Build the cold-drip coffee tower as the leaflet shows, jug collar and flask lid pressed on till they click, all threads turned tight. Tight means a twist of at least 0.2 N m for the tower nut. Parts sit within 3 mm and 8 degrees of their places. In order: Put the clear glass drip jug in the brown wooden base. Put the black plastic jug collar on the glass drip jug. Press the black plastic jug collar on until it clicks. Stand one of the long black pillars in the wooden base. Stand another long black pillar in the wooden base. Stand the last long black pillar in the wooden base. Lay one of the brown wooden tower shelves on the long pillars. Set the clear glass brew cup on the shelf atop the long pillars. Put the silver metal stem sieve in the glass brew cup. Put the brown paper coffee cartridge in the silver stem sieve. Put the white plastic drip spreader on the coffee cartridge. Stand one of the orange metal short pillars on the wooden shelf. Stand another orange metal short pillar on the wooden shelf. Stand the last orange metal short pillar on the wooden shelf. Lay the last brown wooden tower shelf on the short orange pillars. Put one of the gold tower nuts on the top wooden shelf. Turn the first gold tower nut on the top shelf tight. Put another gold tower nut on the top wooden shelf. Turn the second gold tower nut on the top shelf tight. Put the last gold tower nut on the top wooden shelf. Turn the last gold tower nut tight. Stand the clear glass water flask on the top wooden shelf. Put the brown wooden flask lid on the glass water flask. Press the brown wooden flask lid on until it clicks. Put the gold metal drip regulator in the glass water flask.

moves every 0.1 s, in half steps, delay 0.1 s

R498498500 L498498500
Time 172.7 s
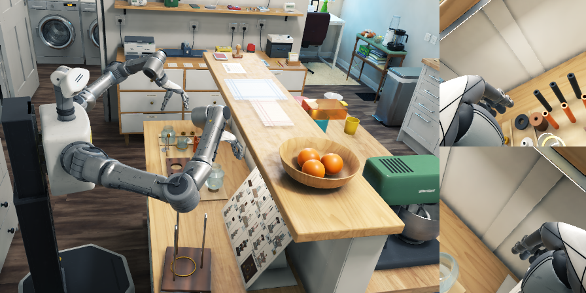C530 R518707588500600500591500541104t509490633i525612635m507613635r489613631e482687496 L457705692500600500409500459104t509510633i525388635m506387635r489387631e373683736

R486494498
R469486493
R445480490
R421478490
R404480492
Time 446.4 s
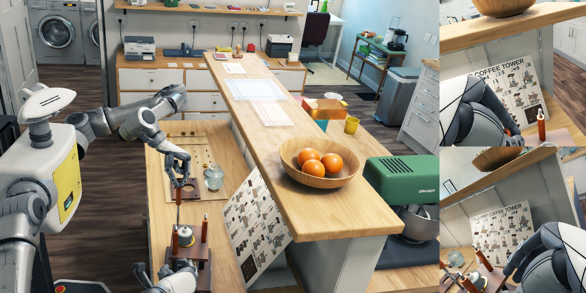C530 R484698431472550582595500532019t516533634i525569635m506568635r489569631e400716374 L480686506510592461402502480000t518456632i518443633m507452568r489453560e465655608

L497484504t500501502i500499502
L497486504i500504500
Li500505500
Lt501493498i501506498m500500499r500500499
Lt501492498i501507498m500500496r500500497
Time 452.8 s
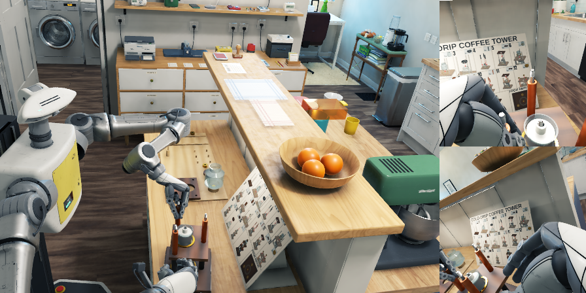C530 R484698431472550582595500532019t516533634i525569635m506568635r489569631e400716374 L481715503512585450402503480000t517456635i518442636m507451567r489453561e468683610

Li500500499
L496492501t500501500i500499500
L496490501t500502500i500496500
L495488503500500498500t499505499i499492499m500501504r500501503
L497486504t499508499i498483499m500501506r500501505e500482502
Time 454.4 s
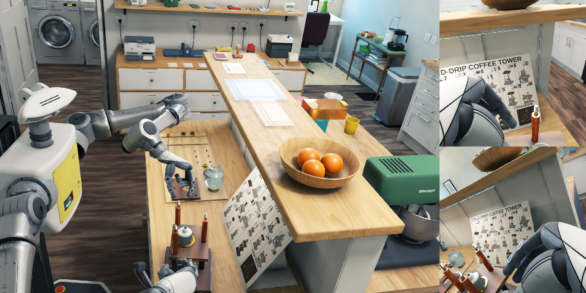C530 R484698431472550582595500532019t516533634i525569635m506568635r489569631e400716374 L483694505513586451402503478018t515473634i517425635m507453580r489457571e467666611

Lt499504501i500495502m500500505r500500501
L498498502t497515502i502483503m499495523r500502514
Lt495527501i505473501m498472546r499489542
Lt495531498i507471498m497446548r498458557
Lt497523497i506480497m501446530r499431544
Li504490498m502460509r501448519
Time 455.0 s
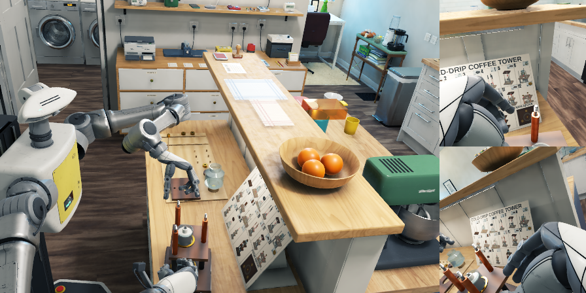C530 R484698431472550582595500532019t516533634i525569635m506568635r489569631e400716374 L483694505513586451402503478082t510503635i522393636m504416632r488434624e467666610

Lm502481501r501474501
Lm501491500r501488498
L497498506t500498501i500501501m500503500r500498499
L496494516502508500500t501494501i500504501m500509500r500504499
L495494532502518500500t501491501i500508500m500511500r500511500
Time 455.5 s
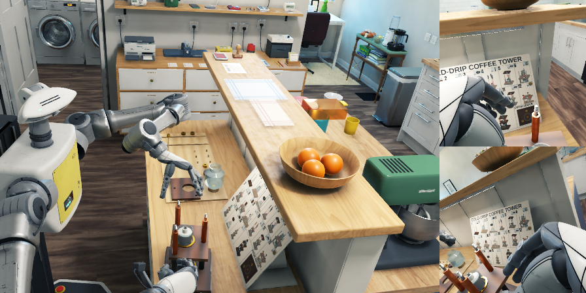C530 R484698431472550582595500532019t516533634i525569635m506568635r489569631e400716374 L482694505513586451402503479103t509509633i525389635m506391636r489391632e467666611

L493508558504530501500t502490500i500509500m500511500r500511500
L492526580506544501500t501493500i500510500m500511500r500511500e443528619
L492540594510556500500i500509500m500505500r500505500e425534636
L492548596510564500500t500498499i500504500m500504500r500504500
L492552590510570500500t501495500i500503500m500502500r500501500
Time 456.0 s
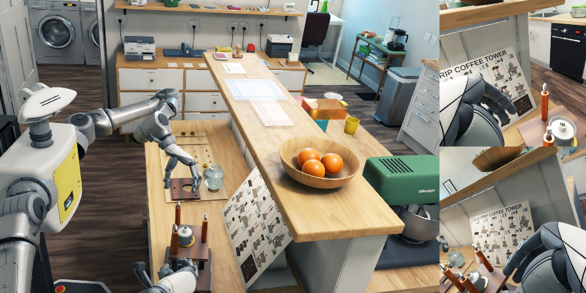C530 R484698431472550582595500532019t516533634i525569635m506568635r489569631e400716374 L480700523495589456401503516077t511498634i525404636m506406636r489406631e455672635

L493550584510574498500t501496500i500503500
L493546576511574496500
L493542570509572493500t501497500
L494540566507572491500t500499500i500499500m500501500
L492538564507574491500t500495500i500502500m500502500
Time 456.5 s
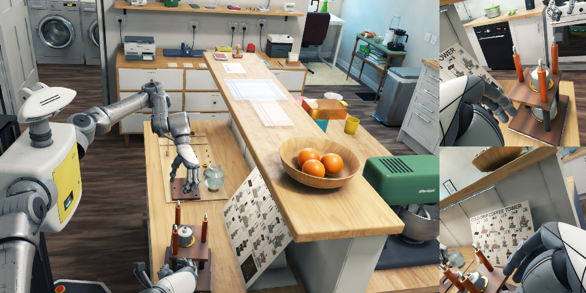C530 R484698431472550582595500532019t516533634i525569635m506568635r489569631e400716374 L478714544476594475432502574069t511493634i525407636m506408636r489407631e436674655

L491538561505574491500t500499500i500501500m500500499
L491540559505574491500t500498500m500501500
L489540557504574488500m500499500
L489540557504574488500
L489540559502574490500
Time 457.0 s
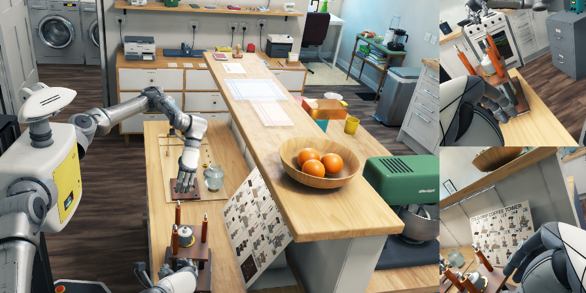C530 R484698431472550582595500532019t516533634i525569635m506568635r489569631e400716374 L476724560477597496492502600066t512490634i525408636m506408635r489407631e435680657

L489542561500574490500
L488544565498574490500e511526492
L486546569498574490500e507522493
L487548573498576490500e505522497
L486554577496574489500
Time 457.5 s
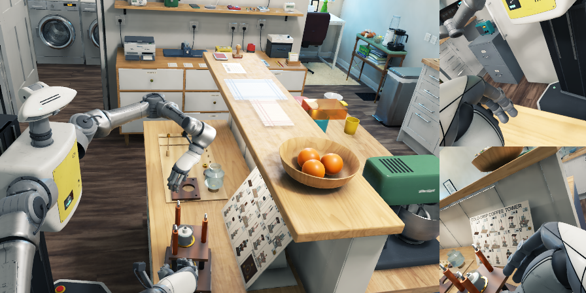C530 R484698431472550582595500532019t516533634i525569635m506568635r489569631e400715374 L474736578489599505556502583066t512490634i525408636m506408635r489407631e436687656

L485560583495572493500
L486560589493570493500
L486562591493566495500
L487558585495558495500e484512510
L490546567496542497500e491492507
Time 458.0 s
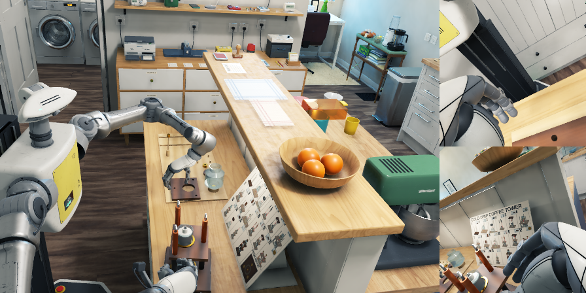C530 R484698431472550582595500532019t516533634i525569635m506568635r489569631e400716374 L471752599499600501594501535066t512490634i525408636m506408635r489407631e432694659

L493532545498528498500e493494505
L496516524500514500500
L497506510502506500500
hold
hold
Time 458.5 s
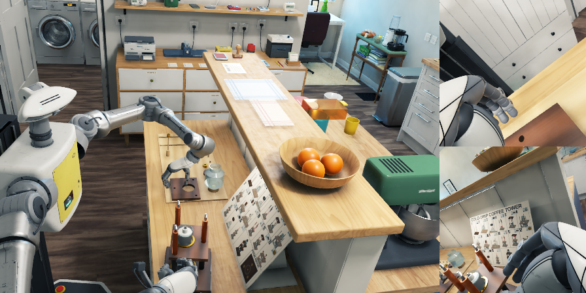C530 R484698431472550582595500532019t516533634i525569635m506568635r489569631e400716374 L470758608500600500598501517066t512490634i525408636m506408635r489407631e429694661

hold
hold
L496510501t500498500i500502500m500504500r500504500
L496522501t501496500i500504500m500505500r500505500
L496526499r500505500
L498522500t500499500i500500499m500501500
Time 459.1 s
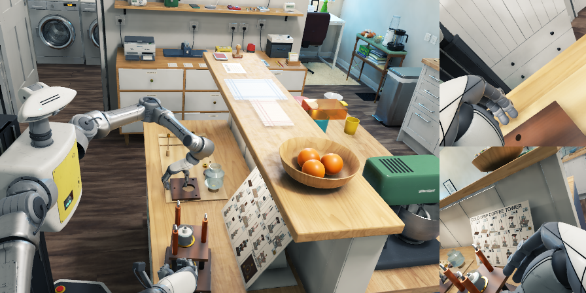C530 R484698431472550582595500532019t516533634i525569635m506568635r489569631e400716374 L469761608500600500598500517060t512488634i525411636m506412635r489411631e429695660

L498514502t500495500i500502500m500502500
L498508502t500499500m500501500
Lt500499500i500502500
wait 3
L498500500t500499500i500502500m500502500r500502500
L498502500t501496500i500505500m500505500r500505500
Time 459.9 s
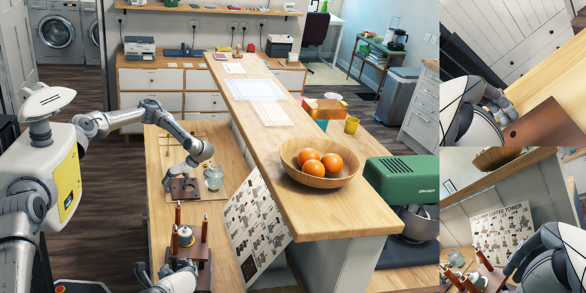C530 R484698431472550582595500532019t516533634i525569635m506568635r489569631e400716374 L469764608500600500598500517056t513485634i525413635m506414635r489412631e429697660

L498502500500498500500m500505500r500505500
Lt501495500i500505500m500505500r500505500
Lt500501500i500505500m500505500r500505500
Li500501500m500501500r500505500
Lt501489498i500504499m500503499r500502500
L500496502t502476495i499508498m500504498r500502500
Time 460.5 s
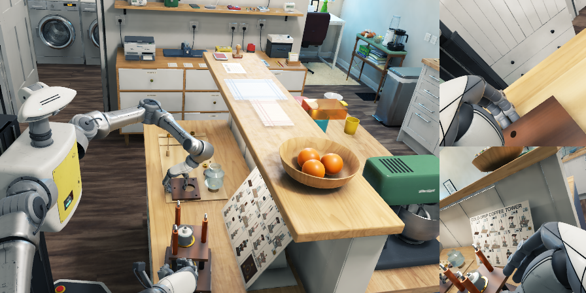C530 R484698431472550582595500532019t516533634i525569635m506568635r489569631e400716374 L469765607500600500598500518049t513485634i525420635m506420636r489420631e429697660

L500476500500496500500t503468493i499514497m500507498r500503499
L499452494500490498500t502471494i499515497
L504430472500478498500t502471494i499517497m500510498r500505499
L511418451500464500500t502471493
L518414434500454500500t502471493e522462487
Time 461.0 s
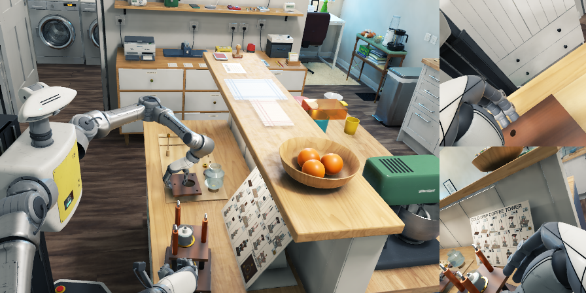C530 R484698431472550582595500532019t516533634i525569635m506568635r489569631e400716374 L470756605500600500596499526045t513481634i525420635m506419635r489419631e429693661

L520418424498450500500t502471493
L521420418498446500500t502471493
L521422416498440502500t502470493
L521426414498434500500t502470493
L521430414498428500500t502470493
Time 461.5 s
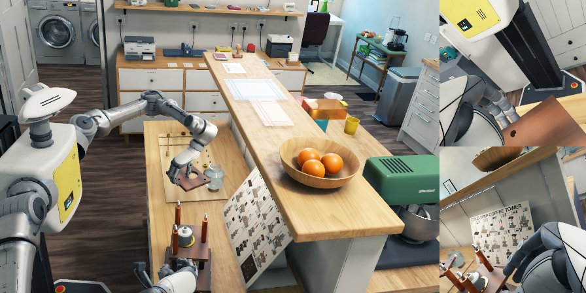C530 R484698431472550582595500532019t516533634i525569635m506568635r489569631e400716374 L476735585500600501574499567045t513481634i525420635m507420635r489420631e434684658

L521434414498426500500t502470493e507466493
L521438416498424498500t502470493e507460491
L519440418498424498500t502470493e505462493
L518444422496424497500t502470493e510462485
L520446422496424497500t502470493
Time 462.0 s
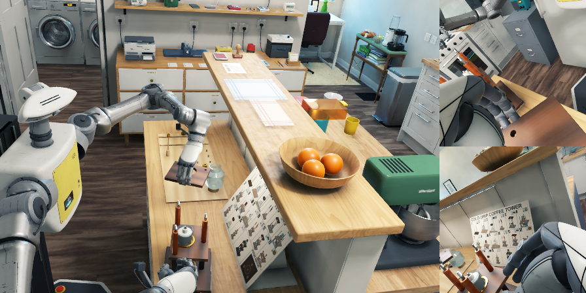C530 R484698431472550582595500532019t516533634i525569635m506568635r489569631e400716374 L482719563499600502516498599045t513481634i525420635m507420635r489420631e437675655

L520446420496424497500t502470493
L519446418498424498500t502470493
L519448416498424498500t502470493
L521448412499424496500t502470493
L522448406499426496500t502470493
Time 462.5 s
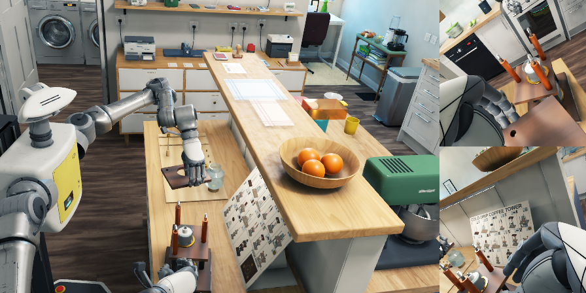C530 R484698431472550582595500532019t516533634i525569635m506568635r489569631e400716374 L488705541498600501450498586045t513481634i525420635m507420635r489420631e445664645

L525446403499428496500t502470493
L525450401500430498500t502470493
L526452397500436498500t502470493
L526458395501442496500t502470493
L526470397501448496500t502470493e526456352
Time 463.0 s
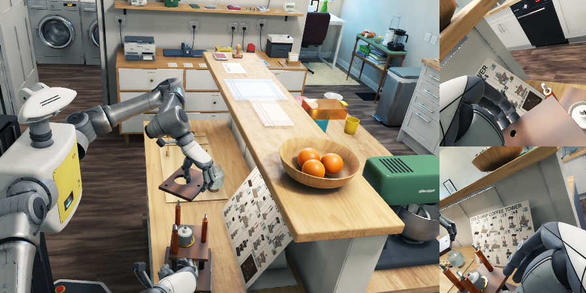C530 R484698431472550582595500532019t516533634i525569635m506568635r489569631e400716374 L495692515498600500408498539045t513481634i525420635m507420635r489420631e461652615

L523482402501452496500t502470493
L518502422500462498500t502470493
L512522445500472498500t502470493
L508536473498482498500t502470493
L502538490498490498500t502470493
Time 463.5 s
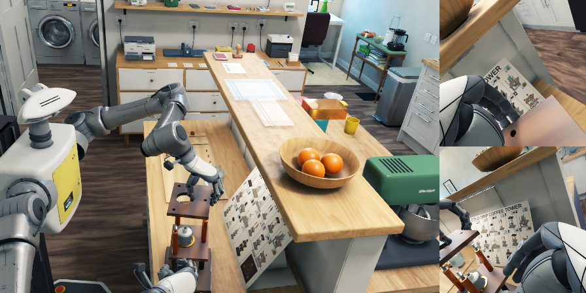C530 R484698431472549582595500532019t516533634i525569635m506568635r489569631e400716374 L501691493499600500400499502045t513481634i525420635m507420635r489420631e466646583

L498524500500494498500t502470493
Lt502470493
Lt502470493
Lt502470493
L499498504t502470493
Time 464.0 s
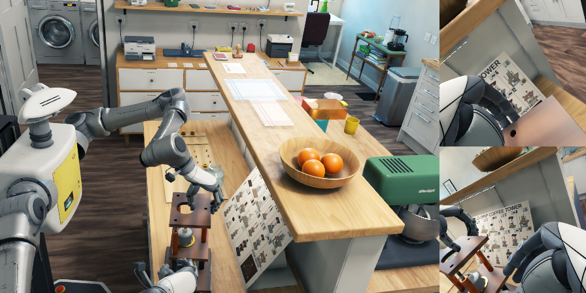C530 R484698431472550582595500532019t516533634i525569635m506568635r489569631e400716374 L501696491500600500400500496045t513481634i525420635m507420635r489420631e467649580

L499502504t502470493
L499506504498502500500t502470493
L499510504t502470493
L497510504t502470493
L498512502t502470493
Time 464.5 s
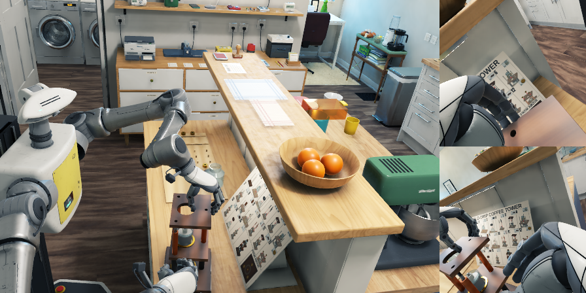C530 R484698431472550582595500532019t516533634i525569635m506568635r489569631e400716374 L502698491500600500400500497045t513481634i525420635m507420635r489420631e467650581

L498514502t502470493
Lt502470493
Lt502470493
Lt502470493
Lt502470493
L498498502t502470493
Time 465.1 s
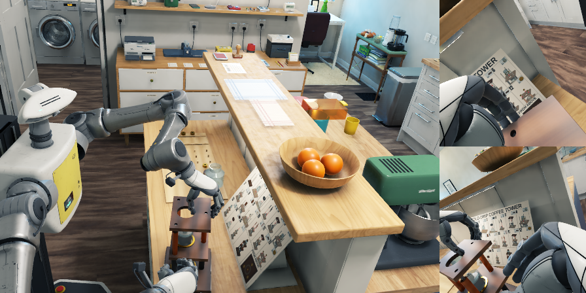C530 R484698431472550582595500532019t516533634i525569635m506568635r489569631e400716374 L502701491500600500400500497045t513481634i525420635m507420635r489420631e468652581

L497500504t502470493
L497504504t502470493
L497510504t502470493
L498514502t502470493
Lt502470493
Lt502470493
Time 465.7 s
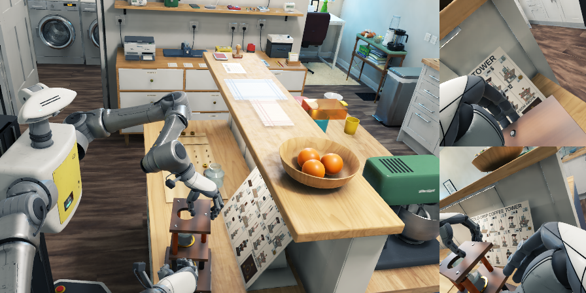C530 R484698431472550582595500532019t516533634i525569635m506568635r489569631e400716374 L502703492500600500400500497045t513481634i525420635m507420635r489420631e468653581

L497498504t501470493
Lt501470493
L498500502t501470493
L498506502t501470493
L496510501t501470493
L496508501t501470493
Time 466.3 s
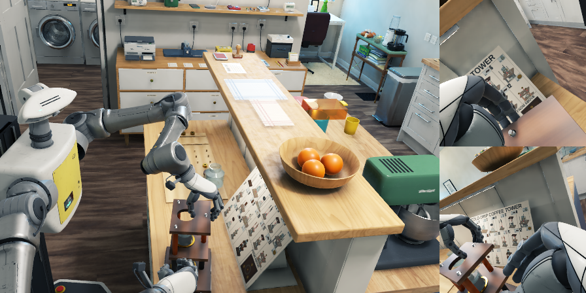C530 R484698431472550582595500532019t516533634i525569635m506568635r489569631e400716374 L502704491500600500400500497045t513481634i525420635m507420635r489420631e469654581

Lt501470493
Lt501470493
Lt501471493
Lt501478495i499512497m500507498r500503499
Lt500492499i500504499m500502499r500501500
L498496502t500501500i500499500m500499500r500499500
hold
Li500499500m500499500r500499500
Lt500500499i500499500m500499500r500499500
L497496504t500502500i500497500m500497500r500497500
L497494504t499505500i500494500m500494500r500493500
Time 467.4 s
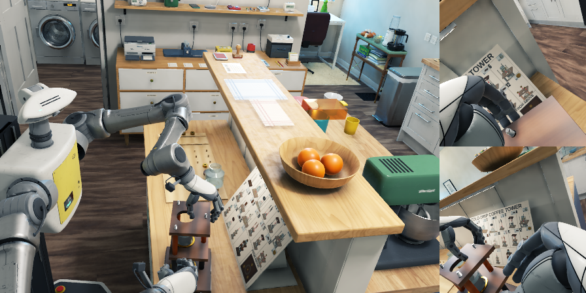C530 R484698431472550582595500532019t516533634i525569635m506568635r489569631e400716374 L502705491500600500400500497050t513484634i525418635m507418636r489418631e469654581

L498492502t499504500r500494500
L498480502t500501500e495482493
L497466504t500499500e494480497
L498460514e493480505
L499466522500502500500t500499500
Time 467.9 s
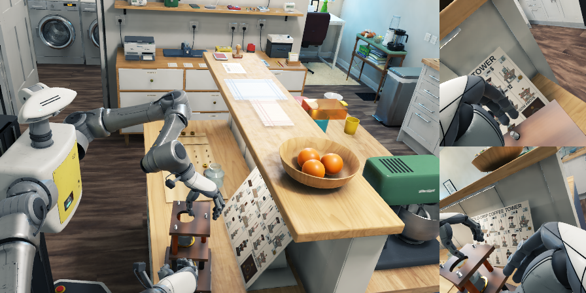C530 R484698431472550582595500532019t516533634i525569635m506568635r489569631e400716374 L502701491500600500400500497059t512487634i525412635m507412636r489412631e468651581

L497476530
L497488532
L497496522
hold
hold
